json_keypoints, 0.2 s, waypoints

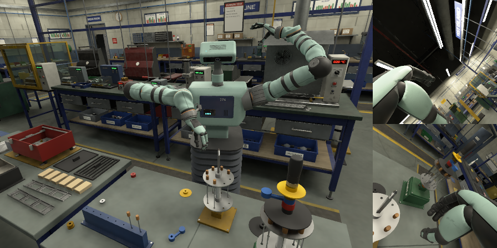R 479 -41 402, 1 0 -100, 75 66 1, 23, tips 12 22 105, 20 57 106, 6 57 105. L -152 209 791, -38 -78 -50, 25 43 -87, 81, tips 13 10 103, 18 -89 104, 3 -90 105. Base. Camera 1212 62 812, -90 -19 -39, -19 98 -4
{"right": {"points": [477.8, -40.9, 521.8, 462.7, -54.9, 401.7, 494.9, -26.7, 402.0], "thumb": [12.4, 21.7, 104.8], "index": [20.2, 57.2, 106.0], "middle": [5.7, 57.0, 105.4]}, "left": {"points": [-106.2, 301.8, 851.3, -139.7, 230.4, 747.8, -165.1, 187.0, 834.9], "thumb": [12.8, 10.3, 103.3], "index": [17.8, -89.0, 104.3], "middle": [3.4, -89.5, 105.2]}, "base": [0.0, 0.0, 0.000]}

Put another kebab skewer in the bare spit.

{"right": {"points": [500.1, -80.2, 496.9, 484.7, -94.7, 376.8, 517.6, -66.2, 377.1], "thumb": [12.4, 22.4, 104.9]}, "left": {"points": [-106.2, 301.5, 851.3, -139.6, 230.0, 747.8, -165.1, 186.6, 834.9], "thumb": [12.7, 10.3, 103.3]}}
